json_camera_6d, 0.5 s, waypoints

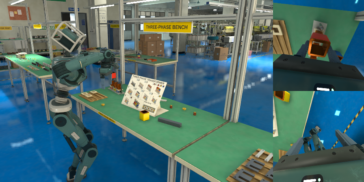R -200 -42 1397, 0 95 31, -25 30 -92, 110. L -271 -199 2340, 0 95 30, 85 -16 51, 59. Base. Camera 1506, 0 -95 -30
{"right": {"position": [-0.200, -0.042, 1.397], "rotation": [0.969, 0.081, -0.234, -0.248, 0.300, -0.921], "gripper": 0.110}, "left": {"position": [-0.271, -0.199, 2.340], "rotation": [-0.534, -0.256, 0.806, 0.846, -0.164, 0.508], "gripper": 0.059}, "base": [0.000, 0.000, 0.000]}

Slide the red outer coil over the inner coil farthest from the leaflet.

{"right": {"position": [-0.200, -0.042, 1.397], "rotation": [0.969, 0.081, -0.234, -0.248, 0.300, -0.921], "gripper": 0.110}, "left": {"position": [-0.272, -0.168, 2.349], "rotation": [-0.534, -0.249, 0.808, 0.846, -0.159, 0.510], "gripper": 0.052}, "base": [0.000, 0.000, 0.000]}
